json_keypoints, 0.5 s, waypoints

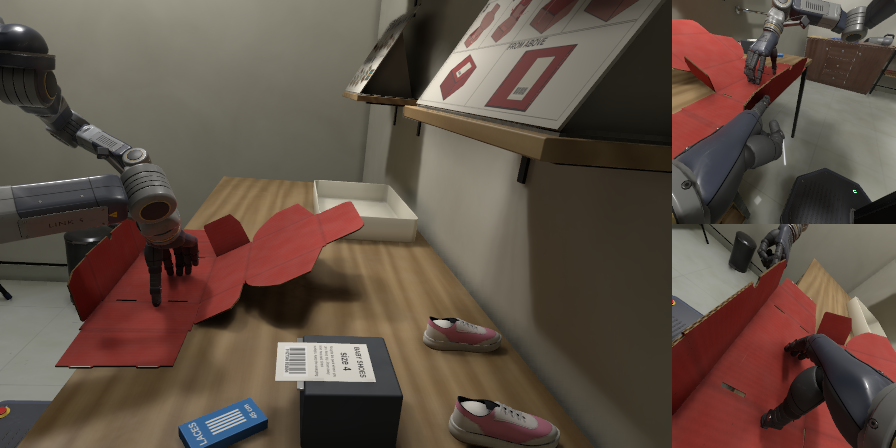R 468 -120 815, 1 3 -100, -2 100 3, 96, tips 15 -12 122, 21 106 124, 4 106 125, -13 107 122, -28 104 102. L 266 122 811, -43 -51 -75, -70 71 -8, 0, tips 27 -84 88, 29 -151 87, 5 -40 64, -10 -38 59, -24 -37 55. Base. Camera 690 -889 1193, 10 95 -30, 99 -8 9
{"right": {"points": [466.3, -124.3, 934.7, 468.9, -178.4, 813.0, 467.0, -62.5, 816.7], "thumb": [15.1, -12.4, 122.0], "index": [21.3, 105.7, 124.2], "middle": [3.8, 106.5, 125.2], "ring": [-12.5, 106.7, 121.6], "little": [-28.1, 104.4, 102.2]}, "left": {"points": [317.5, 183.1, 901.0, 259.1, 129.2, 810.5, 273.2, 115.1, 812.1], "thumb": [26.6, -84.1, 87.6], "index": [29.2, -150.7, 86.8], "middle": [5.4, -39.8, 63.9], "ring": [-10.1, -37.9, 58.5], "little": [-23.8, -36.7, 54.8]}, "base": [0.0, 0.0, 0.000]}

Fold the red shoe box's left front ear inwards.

{"right": {"points": [466.3, -124.8, 921.6, 466.7, -177.2, 800.7, 465.6, -68.4, 802.6], "thumb": [18.4, -8.0, 123.1], "index": [21.2, 106.4, 123.9], "middle": [3.7, 96.2, 127.8]}, "left": {"points": [312.8, 200.1, 899.9, 267.4, 168.0, 793.0, 281.8, 154.1, 793.0], "thumb": [26.9, -84.1, 87.5], "index": [27.3, -145.8, 94.1], "middle": [5.4, -39.7, 64.0], "ring": [-10.2, -37.6, 58.8], "little": [-23.9, -36.3, 55.4]}, "base": [0.0, -0.1, 0.000]}
